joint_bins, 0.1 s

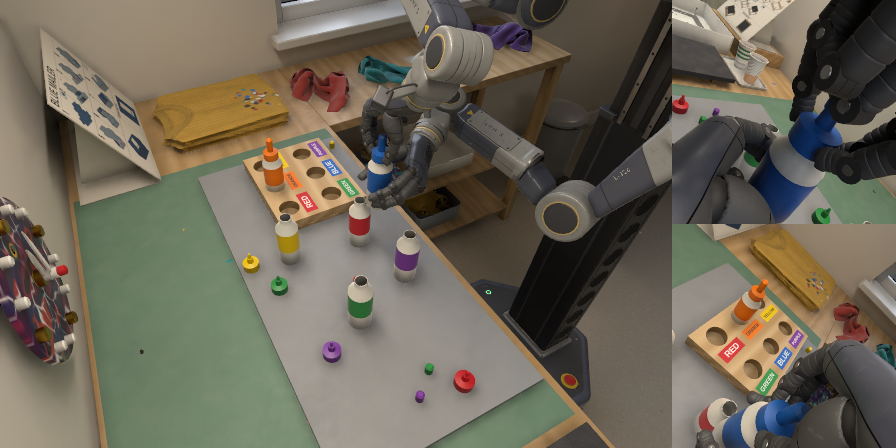R joints 13 109 -102 91 93 -112 153, 452 -115 259, 1 1 -100, 16 -99 -1, 23, tips 21 27 124, 22 66 125, 5 65 125, -10 43 56, -22 42 51. L joints -53 35 -23 69 -62 -106 156, 469 -119 183, 90 -17 -41, -21 -98 -5, 58, tips 15 -11 124, 24 -84 125, 6 -84 126, -10 -42 63, -21 -40 57. Torso joints 630. Base. Camera 804 423 731, -31 -63 -71, -89 45 -1

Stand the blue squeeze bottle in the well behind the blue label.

131 131 129 132 122 133 113 22 126 128 128 128 128 128 129 127 127 128 128 128 128 128 128 119 122 136 135 120 125 126 154 128 128 128 128 128 128 128 128 128 128 128 128 128 128 129 129 128 128 128
